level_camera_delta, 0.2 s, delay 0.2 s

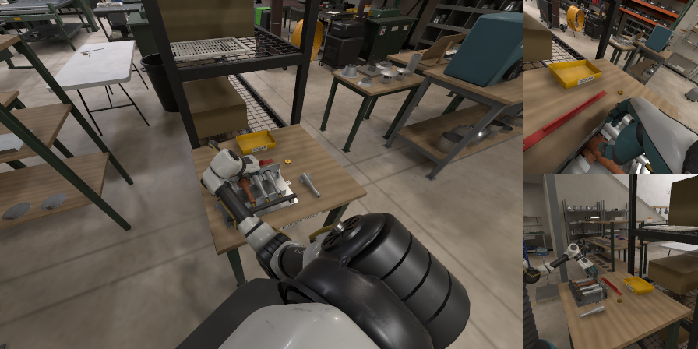R -67 576 546, -13 96 24, 73 -7 68, 36, tips 15 21 124, 24 72 125, 7 72 125, -10 41 66, -21 39 59. Base. Head -42 47. Camera 682, 0 73 68, 100 0 0

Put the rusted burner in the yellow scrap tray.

R503520469500533508501t500500500i500500500m500501499r500500500l500500499 B500500500
